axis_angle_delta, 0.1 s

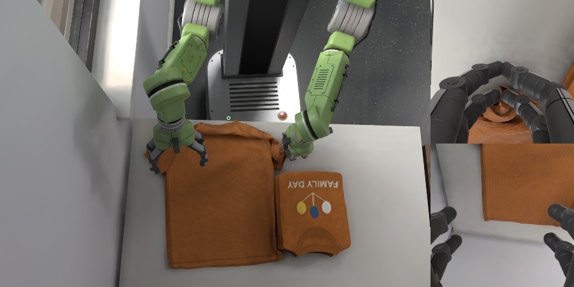R 499 -299 250, 37 0 -93, -13 99 -5, 99, tips 18 -57 147, 18 58 147, -18 58 147, -18 -58 147. L 433 37 33, 0 0 -100, 98 18 0, 0, tips 18 4 147, 18 -5 148, -18 -9 148, -18 6 148. Base. Camera 705 -216 1203, -25 1 -97, 5 100 0

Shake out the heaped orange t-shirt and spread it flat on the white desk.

right position: 0.0 0.0 0.0; gripper: 9.9; thumb: 0.0 0.0 0.0; index: 0.0 0.0 0.0; middle: 0.0 0.0 0.0; ring: 0.0 0.0 0.0
left position: -0.8 1.2 -0.2; rotation: 0.02 0.03 1.00 2.0; thumb: 0.0 -2.4 -1.5; index: 0.0 3.7 -2.6; middle: 0.0 3.8 -2.5; ring: 0.0 -3.8 -2.6
base: 0.0 0.0 0.0
